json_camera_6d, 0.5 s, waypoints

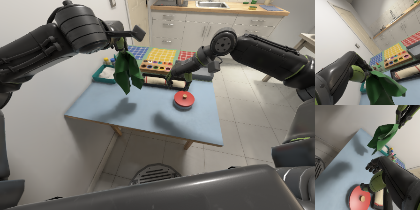R 91 -79 475, 0 62 79, -96 -22 17, 48, tips 15 15 125, 21 78 125, 4 79 125, -12 78 122, -28 81 109. L -131 -220 412, -1 14 99, 1 99 -14, 0, tips 12 -40 124, 21 -50 125, 2 -50 125, -13 -47 121, -28 -49 109. Base. Camera 517, 0 -61 -79
{"right": {"position": [0.091, -0.079, 0.475], "rotation": [-0.279, 0.757, -0.590, -0.960, -0.218, 0.174], "gripper": 0.048, "thumb": [0.015, 0.015, 0.125], "index": [0.021, 0.078, 0.125], "middle": [0.004, 0.079, 0.125], "ring": [-0.012, 0.078, 0.122], "little": [-0.028, 0.081, 0.109]}, "left": {"position": [-0.131, -0.220, 0.412], "rotation": [1.000, -0.013, 0.012, 0.014, 0.991, -0.136], "gripper": 0.000, "thumb": [0.012, -0.040, 0.124], "index": [0.021, -0.050, 0.125], "middle": [0.002, -0.050, 0.125], "ring": [-0.013, -0.047, 0.121], "little": [-0.028, -0.049, 0.109]}, "base": [0.000, 0.000, 0.000]}

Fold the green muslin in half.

{"right": {"position": [0.091, -0.079, 0.475], "rotation": [-0.279, 0.758, -0.590, -0.960, -0.218, 0.174], "gripper": 0.049, "thumb": [0.015, 0.015, 0.125], "index": [0.021, 0.078, 0.125], "middle": [0.004, 0.079, 0.125], "ring": [-0.012, 0.079, 0.122], "little": [-0.028, 0.081, 0.109]}, "left": {"position": [-0.131, -0.220, 0.412], "rotation": [1.000, -0.013, 0.012, 0.014, 0.991, -0.135], "gripper": 0.000, "thumb": [0.020, -0.077, 0.103], "index": [0.018, -0.027, 0.114], "middle": [0.005, -0.040, 0.120], "ring": [-0.013, -0.047, 0.122], "little": [-0.028, -0.050, 0.109]}, "base": [0.000, 0.000, 0.000]}
